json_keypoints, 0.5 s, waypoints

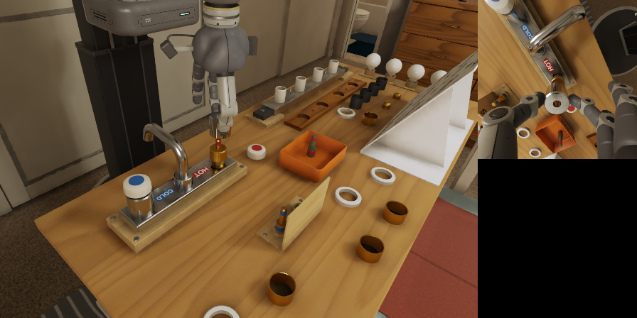R 557 -146 156, 0 0 -100, -85 53 0, 39, tips 0 -33 176, 30 96 176, 0 29 178, -30 95 176. Base. Camera 956 -540 468, -53 61 -60, 73 68 4
{"arm": {"points": [557.0, -145.1, 275.5, 581.8, -161.3, 155.5, 531.9, -130.0, 155.5], "thumb": [0.0, -32.9, 175.5], "index": [30.3, 96.3, 176.1], "middle": [0.0, 29.2, 177.8], "ring": [-30.3, 95.0, 176.2]}, "base": [0.0, 0.0, 0.000]}

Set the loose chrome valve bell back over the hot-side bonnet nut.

{"arm": {"points": [554.0, -145.2, 271.5, 574.9, -154.1, 151.5, 533.2, -136.9, 151.5], "thumb": [0.0, -21.2, 172.6], "index": [30.3, 95.9, 176.3], "middle": [0.0, 11.4, 172.7], "ring": [-30.3, 94.8, 176.2]}}
